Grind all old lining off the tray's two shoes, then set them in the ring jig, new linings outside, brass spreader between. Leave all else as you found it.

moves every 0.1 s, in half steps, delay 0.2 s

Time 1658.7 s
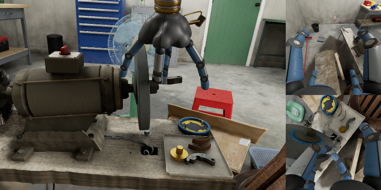C523 R517546391505597523474523406006t500482679i616500677m494508674r384500677e568462460 L521435240416550522480434572195t500610679i610500679m500390679r390500679e659467231

hold
hold
hold
R510464486e499492513
R523430477500494500500e497486521
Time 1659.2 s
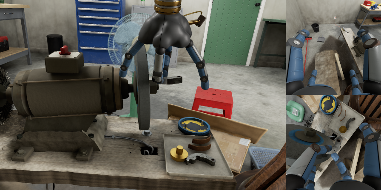C523 R517546391505597522474523406006t500482679i616500677m494508674r384500677e568462460 L521435240416550522480434572195t500610679i610500679m500390679r390500679e659467231

R535424484493468500500e498462552
R542438499484442498500e497432583
R544448509480428499500m505480486e498412599
R544456512481424500500e521416594
R542460513483422504500e568444577
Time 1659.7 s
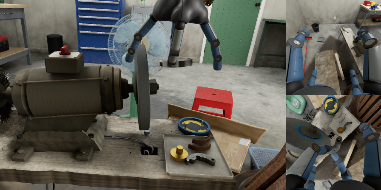C523 R525530389498599515503515401006t500482679i616500677m495508674r384500677e565450474 L521435240416550522480434572195t500610679i610500679m500390679r390500679e659468231

R541462511486426507500e598464562
R525476505492454506500e574478540
R507492500e532488520
hold
hold
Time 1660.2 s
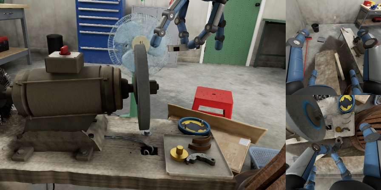C523 R534521391489599499556506418006t500482679i616500677m494508674r384500677e579442485 L521434240416549522480434572195t500610679i610500679m500390679r390500679e659467231

hold
hold
hold
hold
hold
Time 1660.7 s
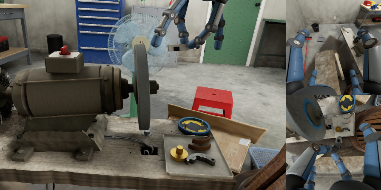C523 R533521391490599500556505417006t500482679i616500677m494508674r384500677e579443485 L521435240416550522480434572195t500610679i610500679m500390679r390500679e659467231

hold
hold
hold
hold
hold
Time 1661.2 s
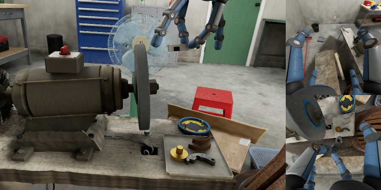C523 R533521391490599500556505417006t500482679i616500677m494508674r384500677e579443485 L521435240416550522480434572195t500610679i610500679m500390679r390500679e659467231

hold
hold
hold
hold
hold
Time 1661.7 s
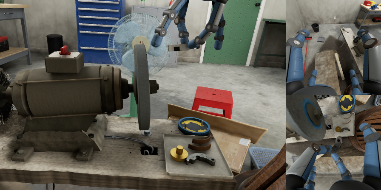C523 R533521391490599500556505417006t500482679i616500677m494508674r384500677e579443485 L521435240416550522480434572195t500610679i610500679m500390679r390500679e659467231

hold
hold
hold
hold
hold
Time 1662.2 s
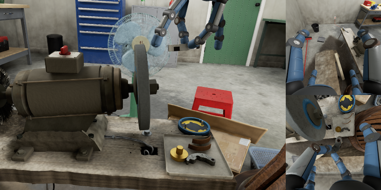C523 R533521391490599500556505417006t500482679i616500677m494508674r384500677e579443485 L521435240416550522480434572195t500610679i610500679m500390679r390500679e659467231

hold
hold
hold
hold
hold
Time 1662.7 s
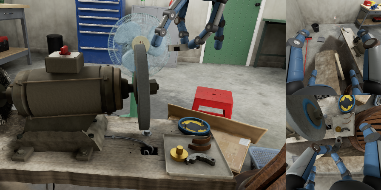C523 R533521391490599500556505417006t500482679i616500677m494508674r384500677e579443485 L521435240416550522480434572195t500610679i610500679m500390679r390500679e659467231

hold
hold
hold
hold
Rt500519488m504480485
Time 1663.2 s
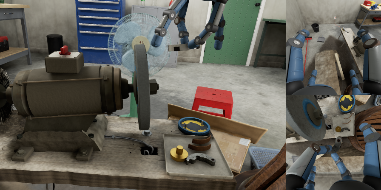C523 R533521391490599500556505417006t500482679i616500677m494508674r384500677e579443485 L521435240416550522480434572195t500610679i610500679m500390679r390500679e659467231

hold
R482498495502516496500
R454494492504544488500
R433490489508562483500
R427488488511568483500e462554432
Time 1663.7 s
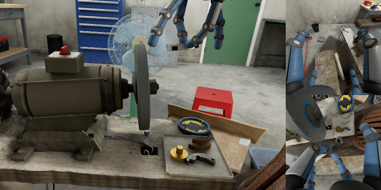C523 R529520391494600502543504410006t500481679i616500677m494508673r384500677e579448480 L521435240416550522480434572195t500610679i610500679m500390679r390500679e659467231

R422490494513566484500e429518454
R410492509514558486500e428506459
R403496531510538486500e449502474
R406502550500512488500e465484501
R409506565494494492500
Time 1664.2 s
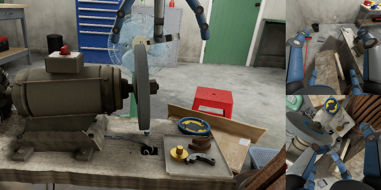C523 R507518393514599510492511401006t500482679i616500677m494508673r384500677e562457465 L521435240416550522479434572195t500610679i610500679m500390679r390500679e659467231

R411508568493486493500
R411510568490486492500
R411510568490488492500
R418512564491488494500
R433520551494490494500
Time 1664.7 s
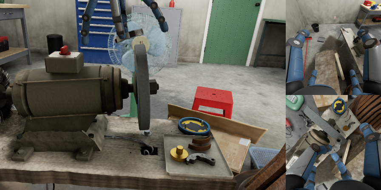C523 R483520412523597504501504400006t500482679i616500677m494508673r384500677e550447468 L521435240416550522480434572195t500610679i610500679m500390679r390500679e659467231

R454528532496494498500
R479534512
R489530495
R485516484
R475504483
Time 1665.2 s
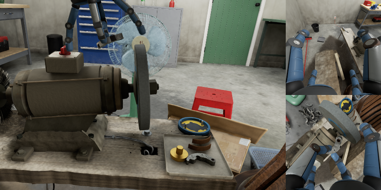C523 R473527419526597501506500400006t500482679i616500677m494508673r384500677e544444466 L521435240416550522480434572195t500610679i610500679m500390679r390500679e659468231

R469500489
R466500496
R466502503
R469502508
R476498511
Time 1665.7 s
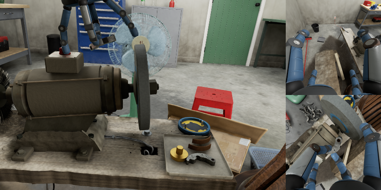C523 R466527418526597502506500400006t500482679i616500677m494508673r396501681e537442463 L521435240416550522480434572195t500610679i610500679m500390679r390500679e659467231

R485482510
R493464512
R501464523
R505484547
R506500549
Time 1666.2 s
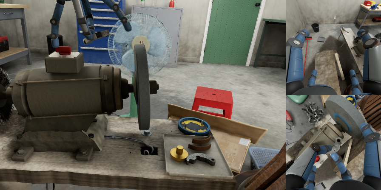C523 R462521422525597502506500400006t500482679i616500677m494508673r385500677e536438465 L521435240416550522480434572195t500610679i610500679m500390679r390500679e659468231

R503504527
hold
hold
hold
hold
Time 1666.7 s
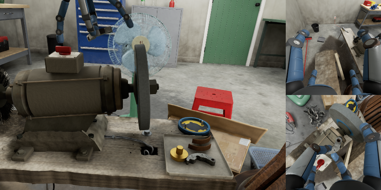C523 R463521429525597501506500400006t500482679i616500677m494508673r385500677e539437468 L521435240416550522480434572195t500610679i610500679m500390679r390500679e659467231

hold
hold
hold
hold
hold
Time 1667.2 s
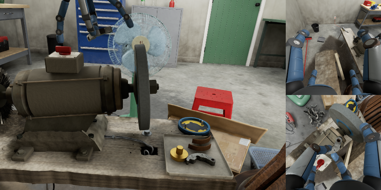C523 R463521429525597502506500400006t500482679i616500677m494508673r385500677e538437468 L521435240416550522480434572195t500610679i610500679m500390679r390500679e659467231

hold
Rt500519489m503479485
R499510498
R499526498
R498532494
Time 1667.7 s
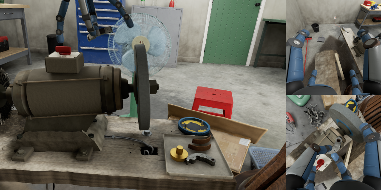C523 R463522429525597502506500400006t500481679i616500677m494507673r385500677e538438468 L521435240416550522480434572195t500610679i610500679m500390679r390500679e659467231

R494524487
R490512481
R488504474
R493502471
R498502468500498500500e497510488
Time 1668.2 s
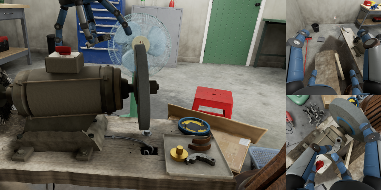C523 R461527425526597502505500400006t500481679i616500677m494507673r387495678e536439464 L521435240416550522480434572195t500610679i610500679m500390679r390500679e659467231

R506500465
R512500463
R516500466
R515496471
R510480486
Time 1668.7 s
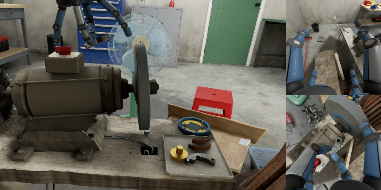C523 R463527419526597502504501400006t500481679i616500677m494507673r382493676e536441462 L521435241416550522480434572195t500610679i610500679m500390679r390500679e659468231

R502458496
R496458501
R496480501
hold
R499500498
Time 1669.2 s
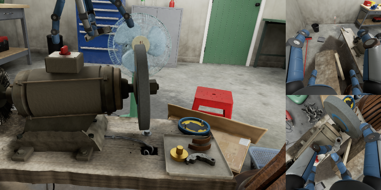C523 R464520418525597502506500400006t500481679i616500677m494507673r384500677e536439464 L521435240416550522480434572195t500610679i610500679m500390679r390500679e659468231

hold
hold
R547498469505506504500
R593496441510510508500
R613496428509512511500
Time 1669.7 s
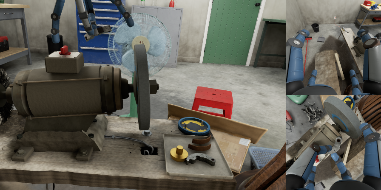C523 R470519414524597503503502400006t500481679i616500677m494507673r384500677e539441465 L521435240416550522480434572195t500610679i610500679m500390679r390500679e659468231

R611494429508512509500e577550504
R610496430510512508500e563536504
R610498430510512508500e540510514
R609504428510514508500e534514509
R602514430510516508500e538530489
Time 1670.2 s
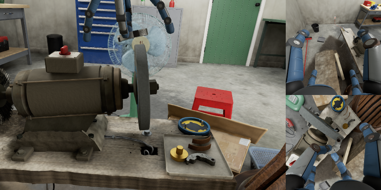C523 R497518398514599509493510401006t500481679i616500677m494507673r384500677e555450467 L521435240416550522480434572195t500610679i610500679m500390679r390500679e659467231

R580544433514522507500e530542466
R551574440519526507500
R533592445519528507500
R525596450518528510500
R515588471515524509500
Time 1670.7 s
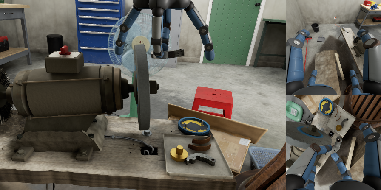C523 R516532382509597521470523407006t500481679i616500677m494507673r384500677e561462455 L521435240416550522479434572195t500610679i610500679m500390679r390500679e659467231

R504574495512518507500e527526472
R489552524508508504500
R481534541
R481520541
R487514528
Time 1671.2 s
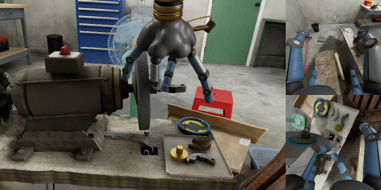C523 R516549384507595529457530415006t500481679i616500677m494507673r384500677e565468449 L521435240416550522480434572195t500610679i610500679m500390679r390500679e659467231

R493506512
R498502501
hold
hold
hold
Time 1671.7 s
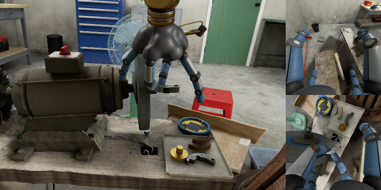C523 R514551388507595529457529414006t500481679i616500677m494507673r384500677e565467451 L521435240416550522480434572195t500610679i610500679m500390679r390500679e659467231

hold
hold
hold
R499500498500502500500
hold
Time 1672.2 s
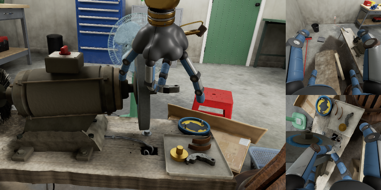C523 R514551388507595529457529414006t500481679i616500677m494507673r384500677e565467451 L521435240416550522480434572195t500610679i610500679m500390679r390500679e659467231

hold
hold
hold
hold
hold
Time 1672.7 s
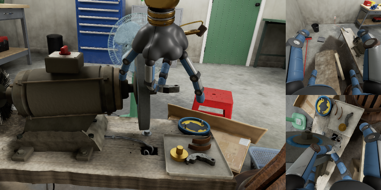C523 R514551388507596529456529415006t500481679i616500677m494507673r384500677e566467451 L521435240416550522480434572195t500610679i610500679m500390679r390500679e659467231

hold
hold
hold
hold
hold
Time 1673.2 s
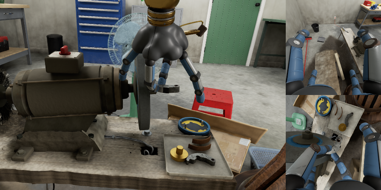C523 R514551388507596529456529415006t500481679i616500677m494507673r384500677e566467451 L521435240416550522480434572195t500610679i610500679m500390679r390500679e659467231

hold
hold
hold
hold
hold
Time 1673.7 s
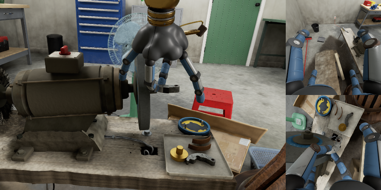C523 R514551388507596529456529415006t500481679i616500677m494507673r384500677e566467451 L521435240416550522480434572195t500610679i610500679m500390679r390500679e659467231

hold
hold
hold
hold
hold
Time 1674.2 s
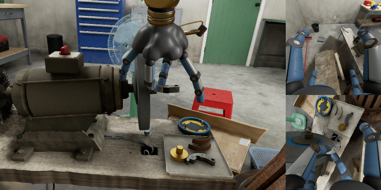C523 R514551388507596529456529415006t500481679i616500677m494507673r384500677e566467451 L521435240416550522480434572195t500610679i610500679m500390679r390500679e659467231

hold
hold
R492502496501496497500
R487502494501494494500
R487502494501494497500
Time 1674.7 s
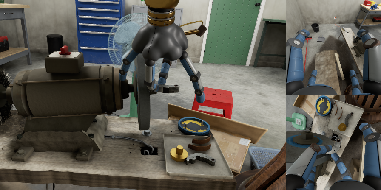C523 R514551388508595529458530414006t500481679i616500677m494507673r384500677e565467451 L521435240416550522480434572195t500610679i610500679m500390679r390500679e659467231

R488502496500498500500
hold
hold
hold
hold
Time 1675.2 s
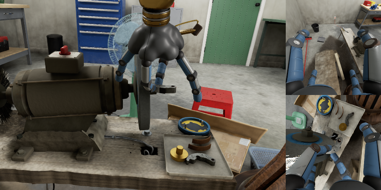C523 R512551387509595529459530414006t500481680i616500677m492507673r384500677e563467450 L521435240416550522480434572195t500610679i610500679m500390679r390500679e659467231

hold
hold
Rm506480485
hold
hold
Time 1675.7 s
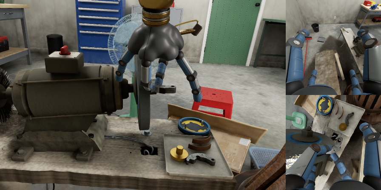C523 R512551387509595529459530414006t500481680i616500677m492507673r384500677e563467450 L521435240416550522480434572195t500610679i610500679m500390679r390500679e659467231

hold
hold
Rm507481486
hold
R496502498499498498500
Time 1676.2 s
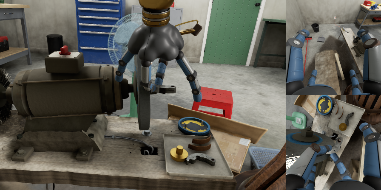C523 R512551387509595529459530414006t500481680i616500677m493507673r384500677e563467450 L521435240416550522480434572195t500610679i610500679m500390679r390500679e659467231

R496502498501498497500
hold
hold
R495502496
hold
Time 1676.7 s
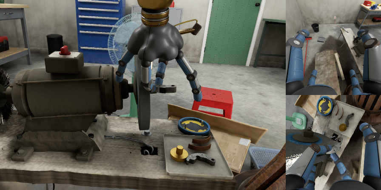C523 R512551388510595530460531414006t500481680i616500677m493506673r384500677e563467449 L521435240416550522480434572195t500610679i610500679m500390679r390500679e659467231

hold
hold
Rt500520488m508481487
hold
hold
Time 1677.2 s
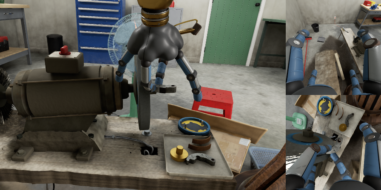C523 R512551387510595530460531414006t500481680i616500677m493506673r384500677e563467449 L521435240416550522480434572195t500610679i610500679m500390679r390500679e659467231

hold
hold
hold
R495502496499498498500
hold
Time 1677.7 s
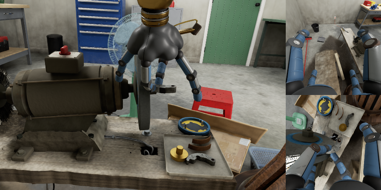C523 R512551387510595529460531414006t500480680i616500677m493506673r384500677e563467449 L521435240416550522480434572195t500610679i610500679m500390679r390500679e659467231

Rm509482487
hold
hold
hold
hold
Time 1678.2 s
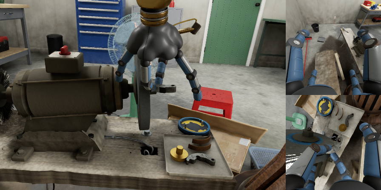C523 R512551387511595530460531414006t500480680i616500677m493506673r384500677e563467449 L521435240416550522480434572195t500610679i610500679m500390679r390500679e659467231

hold
hold
Rt499521487m509483487
hold
hold
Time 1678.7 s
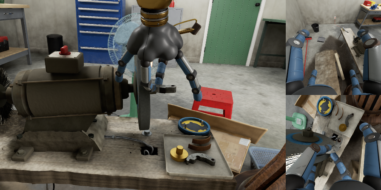C523 R512551387511595529460531414006t500480680i616500677m493506673r384500677e563467449 L521435240416550522480434572195t500610679i610500679m500390679r390500679e659467231

hold
hold
hold
R495502496499498498500
R495502496501498497500t499522487m509484489
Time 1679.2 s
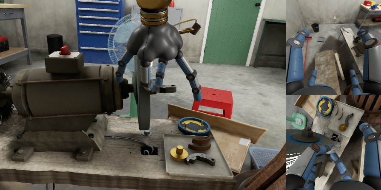C523 R512551387511595529460531414006t500480680i616500677m493506672r384500677e563467449 L521435240416550522480434572195t500610679i610500679m500390679r390500679e659467231

hold
R496502498500498500500
hold
hold
hold
